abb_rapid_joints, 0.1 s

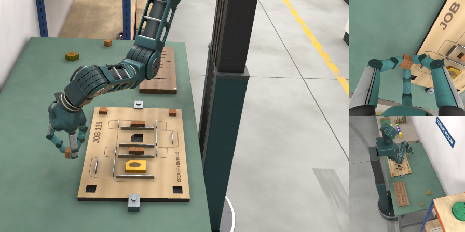R joints -61 29 83 -37 -94 -121, 371 384 78, 1 -1 -100, -99 13 -1, 25, tips 0 -20 152, 18 11 152, -19 11 152. Torso joints 769. Base. Camera 170 1274 853, -7 -80 -59, -100 5 6
MoveAbsJ [-61.0,28.9,83.3,-37.3,-94.1,-120.7], vmax, fine, tool0;
g_MoveTo 25.2;
Set_thumb [0.0,-19.7,151.7];
Set_index [18.5,10.7,152.5];
Set_middle [-18.8,10.8,152.2];
Set_torso [768.9];
Set_base [0.0,0.0,0.0];

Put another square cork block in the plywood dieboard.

MoveAbsJ [-67.0,33.7,74.0,-37.2,-91.7,-116.5], vmax, fine, tool0;
g_MoveTo 10.7;
Set_thumb [0.0,-11.5,148.2];
Set_index [1.4,4.6,145.2];
Set_middle [-2.8,4.9,145.2];
Set_base [-0.1,0.0,0.0];
